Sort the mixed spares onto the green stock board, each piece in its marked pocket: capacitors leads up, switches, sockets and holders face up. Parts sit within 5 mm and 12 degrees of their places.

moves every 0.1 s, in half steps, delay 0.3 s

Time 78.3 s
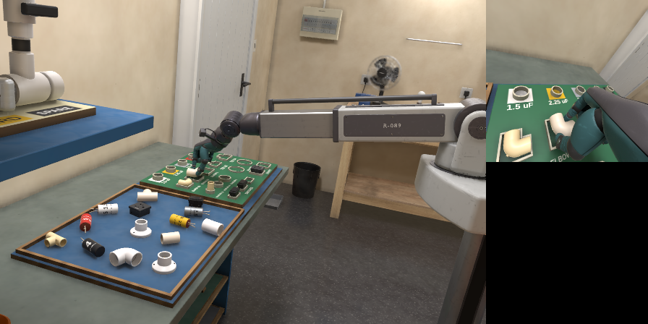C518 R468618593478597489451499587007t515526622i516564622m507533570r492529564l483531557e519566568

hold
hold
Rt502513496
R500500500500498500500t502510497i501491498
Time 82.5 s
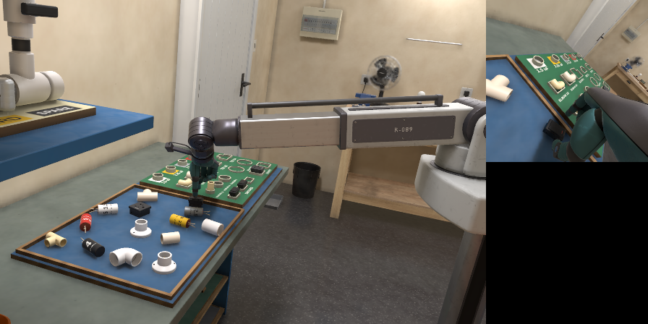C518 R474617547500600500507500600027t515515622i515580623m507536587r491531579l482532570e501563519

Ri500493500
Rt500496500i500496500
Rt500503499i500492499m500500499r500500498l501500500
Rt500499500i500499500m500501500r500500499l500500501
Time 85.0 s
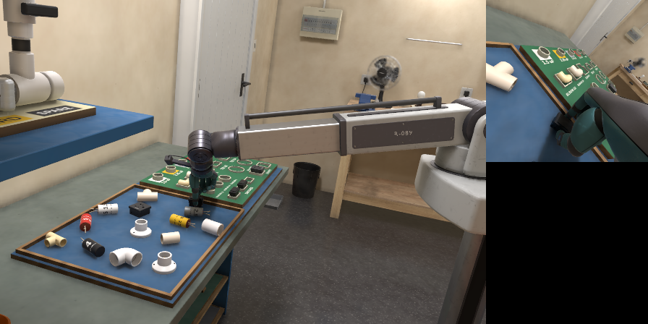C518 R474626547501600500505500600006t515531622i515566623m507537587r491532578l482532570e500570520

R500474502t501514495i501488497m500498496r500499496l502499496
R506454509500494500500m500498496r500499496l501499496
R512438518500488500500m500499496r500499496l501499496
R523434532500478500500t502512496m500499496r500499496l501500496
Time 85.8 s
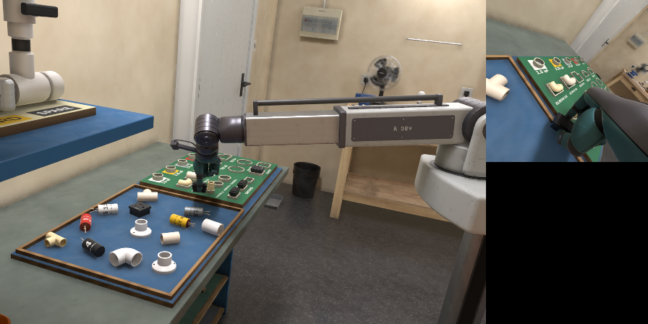C518 R477613550501600500496500600001t515533621i515564622m507533578r492529571l483530562e506560523

R552490567500452500500m500500497r500500496l500501499
R555496573500450500500
R556498578500448502500
R556500576500448502500m500500497r500500497l501500500
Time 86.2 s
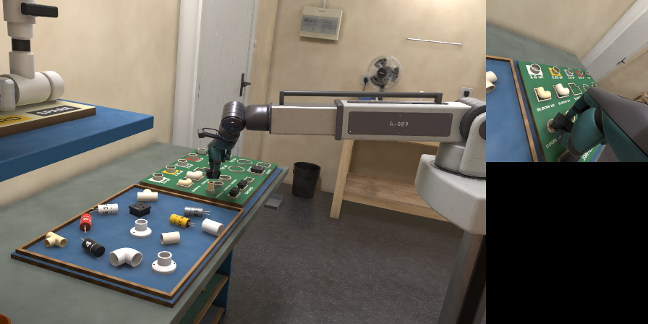C518 R485607561501600500471500596000t516532622i516564622m507532574r492528568l483530558e523554535

R553502569500452500500
R547504564500456500500
R545506560500458500500
R544510558500460500500
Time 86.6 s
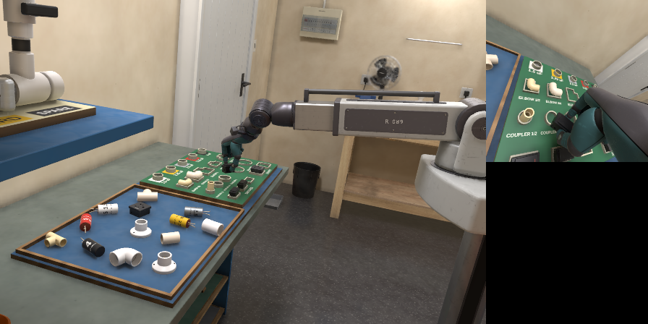C518 R498606578501600500435501576000t516532622i516564622m507532572r492528565l483531557e542553553

R542516555500462500500
R536526550500464500500
R531534545500468500500
R523538532500478500500
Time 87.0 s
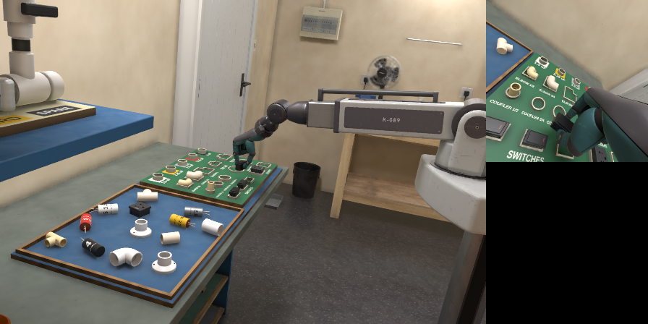C518 R508607591501600500415501552000t516532622i516564622m507532570r492528565l483531556e555554569

R512538518502490500500
R503526505502496500500
R500512500
hold
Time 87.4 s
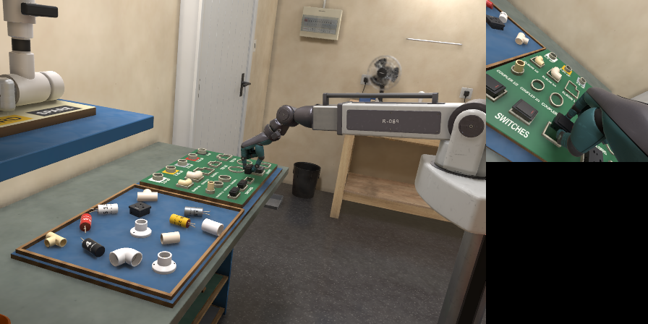C518 R515614600500600499405500532000t516532622i516564622m507532570r492528565l483531556e562559581

hold
hold
hold
hold
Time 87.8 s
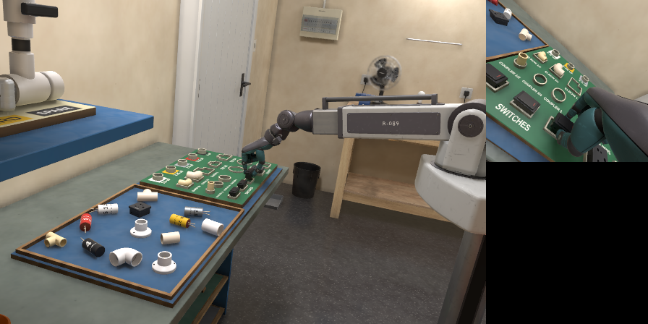C518 R515617601500600500405500531000t516532622i516564622m507532570r492528565l483531556e563562582

R498500498
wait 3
R498502500
R500506500502502502500
R500510500505502503500
R500512498
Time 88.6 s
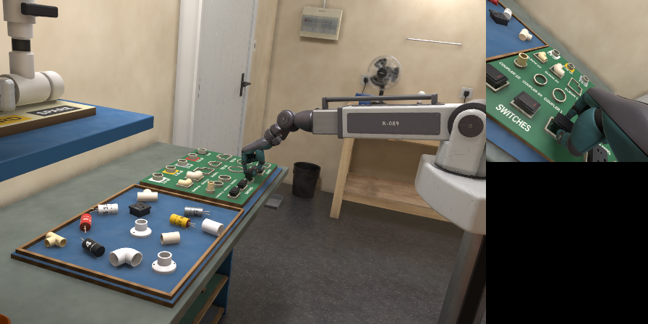C518 R515617600500600500405500531000t516532622i516564622m507532570r492528565l483531556e563562581

R498512500
R498512500
R500510500
hold
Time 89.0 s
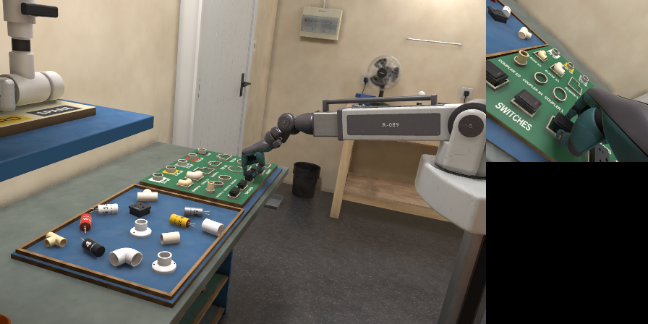C518 R515619600499600502405498531000t516532622i516564622m507532570r492528565l483531556e563564580

hold
R498500500t501512496l500500501
Rt500506498i501495499r500500499
R498500500500498500500t500499500i500501500r500500501l501500500
Rr500500501l501500500
Rt500499500r500500499
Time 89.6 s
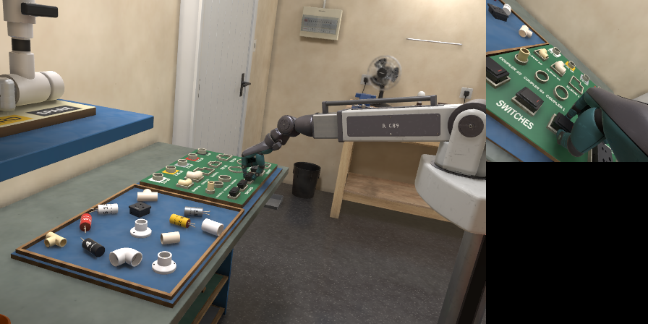C518 R515621600499600502405498531000t516532622i516564622m507532570r492528565l483531556e563565580

Ri500501500r500500499
Rt500499500
Rt500494500i500506500m500500502r500500501l500500502
R498498498t500489500i500510500m500501507r500500504l499500505
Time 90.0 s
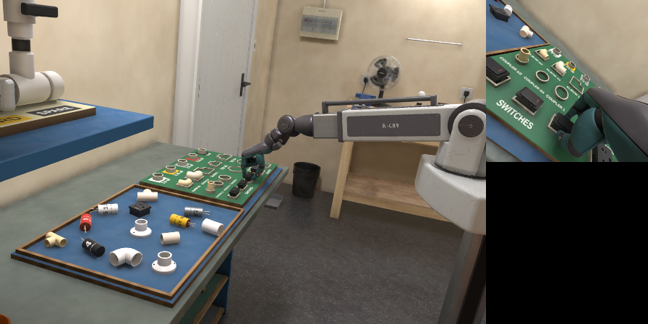C518 R515621600499600502405498531003t515531622i515565622m507532570r492528565l484531556e563565581

R497488495502500500500t500487500i500513500m500500509r499502509l499501510
R495476485504496499500m499502510l499501507
R490470459508486498500m499503509r500501505
R482470432511474496500i500501500m500503507r500501503l500500505
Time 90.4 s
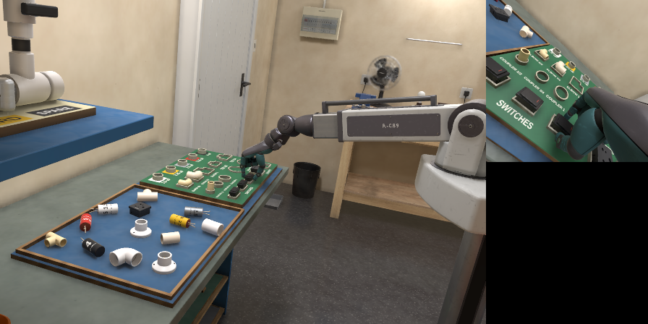C518 R515620600499600502405498531012t515525622i516571623m507532572r492528567l483531558e563565581

R475476405518462496500t500499500m500501503r500501504l500501506
R469486388522454498500m500501503
R470494380522452498500m500501502
R470498380522450500500
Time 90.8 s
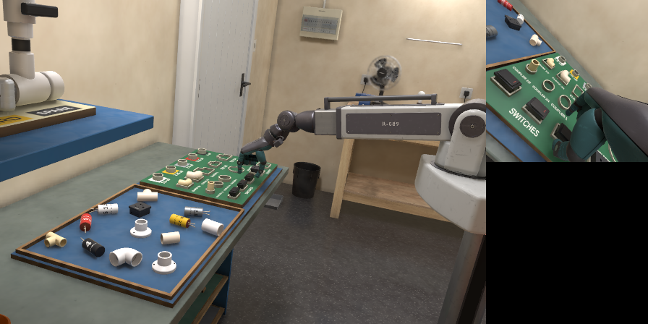C518 R513615592500600508402498521026t515516622i516580623m506535584r492530575l482531566e562560574

R470502380523450502500
R471504377522450506500
R471504377522450508500
R472502379520450508500
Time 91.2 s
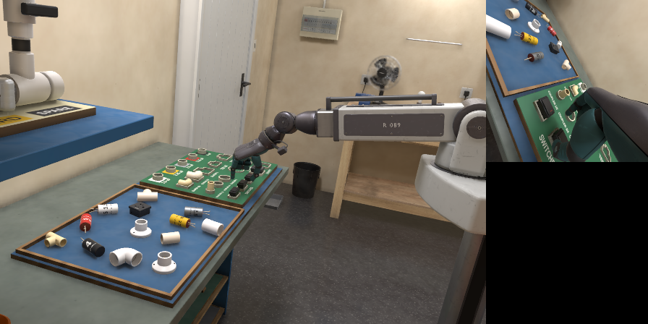C518 R507612569496597524401499487028t515515622i516580623m506536587r492531578l482532570e559558556

R472502381520452510500
R472504381519452513500
R474506381517450515500
R473508385515450515500
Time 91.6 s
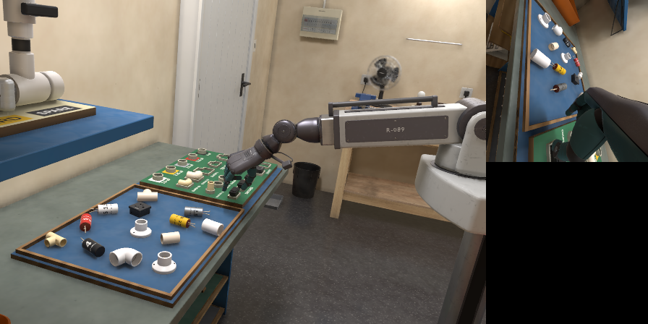C518 R501612544481591536411500453028t515515622i516580623m506536587r492531578l482532570e558560538

R475510395511454516500
R478514409509462515500
R485522434506472511500
R490524459504482507500
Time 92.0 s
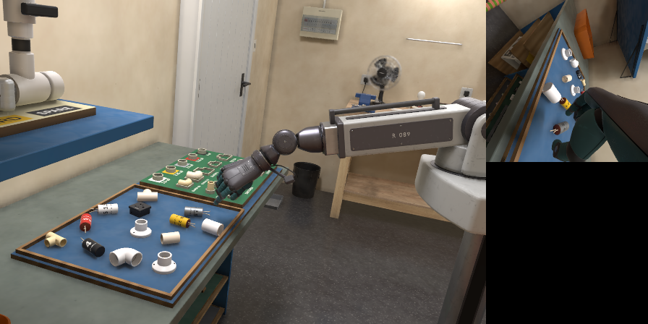C518 R496613520459583538433501426028t515516622i516580623m506536587r492531578l482532570e556563523

R493516483501490504500
hold
hold
R500500502498500500500
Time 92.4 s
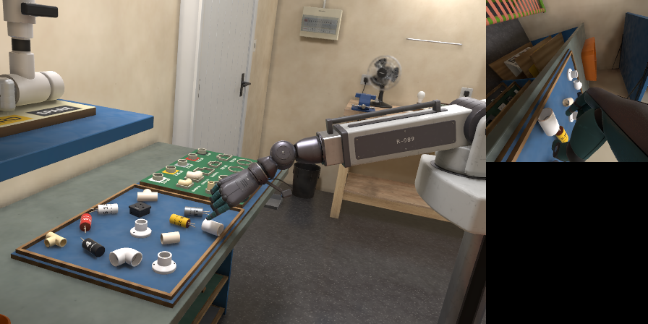C518 R492616505445577533449501414028t515516622i516580623m506536587r492531578l482532570e554568515

hold
hold
hold
hold
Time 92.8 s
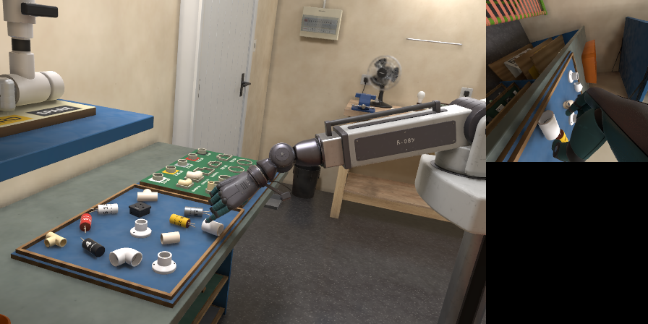C518 R492617504444577532451501413028t515516622i516580623m506536587r492531578l482532570e554569515

hold
R498500502
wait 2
R498512502
R498522502500498500500
R498532502
R498534502500498502500
R500530502
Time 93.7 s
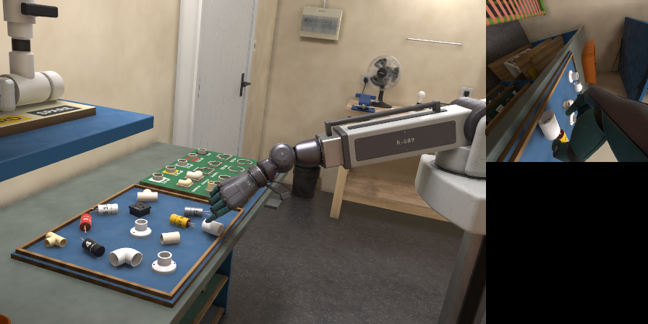C518 R492618504444577532451500413028t515516622i516580623m506536587r492531578l482532570e554570515

R500522502
hold
hold
hold
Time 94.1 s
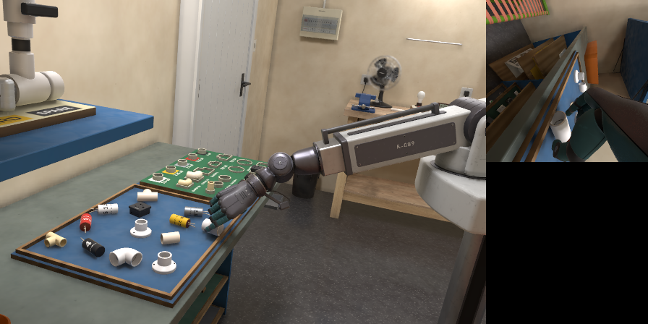C518 R491624504443576531452500412028t515516622i516580623m506536587r492531578l482532570e554575516

Rt500503500i500495500
Rt500504500i500493500
hold
Ri500496500
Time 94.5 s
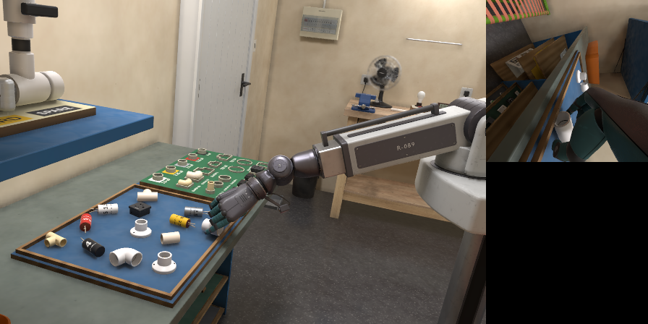C518 R492626504443576531452500412027t515516622i516580623m506536587r492531578l482532570e554576516

hold
Rt500501500
Rt499503500i499498500
Rt499504500i499498500
Rt500504500
